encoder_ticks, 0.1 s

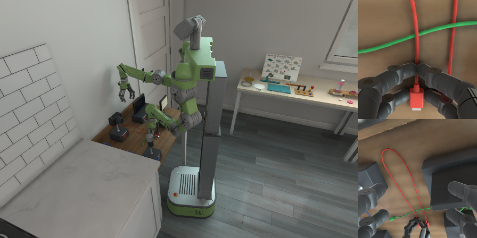R joints 11 21 67 15 137 142 -122, 584 -240 226, -9 23 -97, -51 -84 -15, 73, tips 18 -45 147, 18 45 146, -18 45 147, -18 -45 147. L joints -44 -22 48 69 141 117 -102, 337 -47 16, 0 -1 -100, -28 -96 0, 0, tips 18 5 148, 18 -8 147, -18 -17 147, -18 16 147. Torso joints 779. Base. Camera 12 1192 1111, 8 -80 -60, -100 -10 0
2169,2288,2810,2215,3607,3668,656,73,18,-45,147,18,45,146,-18,45,147,-18,-45,147,1552,1799,2600,2831,3653,3376,890,0,18,5,148,18,-8,147,-18,-17,147,-18,16,147,779,0,0,2048

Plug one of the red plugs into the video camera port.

2169,2291,2807,2214,3608,3667,657,73,18,-44,147,18,45,147,-18,45,147,-18,-45,147,1556,1802,2594,2825,3657,3372,890,0,18,0,147,18,-1,146,-18,-17,147,-18,17,147,778,0,0,2048
